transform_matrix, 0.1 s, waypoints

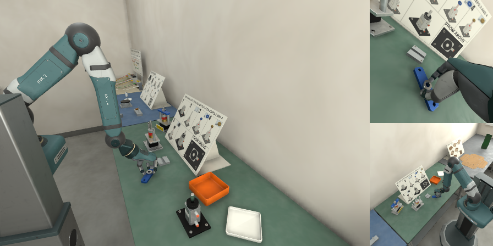R 126 -405 19, 3 0 -100, 8 -100 0, 16, tips 20 24 124, 15 66 125, 6 44 65. Base. Camera -609 -437 587, 89 -17 -41, -20 -98 -3
matrix: 0.996 0.080 0.031 0.126 0.080 -0.997 -0.001 -0.405 0.031 0.003 -1.000 0.019; gripper: 0.016; thumb: 0.020 0.024 0.124; index: 0.015 0.066 0.125; middle: 0.006 0.044 0.065
base: 0.000 0.000 0.000

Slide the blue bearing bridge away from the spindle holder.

matrix: 0.996 0.083 0.029 0.127 0.083 -0.997 -0.004 -0.404 0.029 0.006 -1.000 0.017; gripper: 0.023; thumb: 0.017 0.018 0.124; index: 0.015 0.072 0.125; middle: 0.006 0.045 0.065
